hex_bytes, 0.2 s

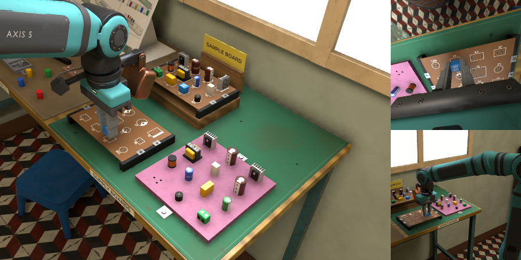R -150 524 625, 0 100 0, -70 0 71, 19. Camera 561, 4 63 77, 100 -7 0

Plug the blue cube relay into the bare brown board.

7F47FC836800800800FFF
